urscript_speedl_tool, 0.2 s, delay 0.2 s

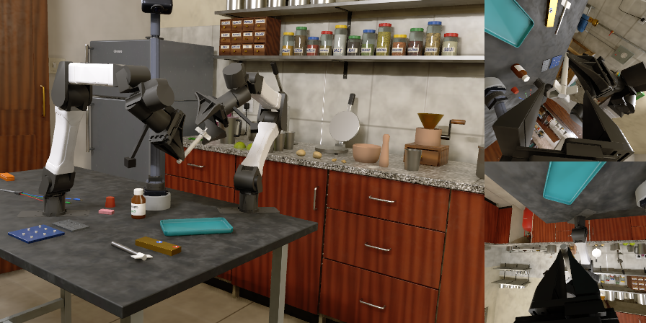R -158 201 1249, 62 59 52, -72 17 67, 11. L -104 139 1321, -73 51 -45, -21 -80 -56, 70. Camera 412, 1 16 99, 100 -4 0

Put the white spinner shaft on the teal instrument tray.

speedl(in_tool([0.000, 0.000, 0.000, 0.00, 0.00, 0.00]), a=5) # right
rq_move(236) # right
speedl(in_tool([0.005, -0.007, -0.011, -0.73, -0.01, -2.02]), a=5) # left
rq_move(19) # left
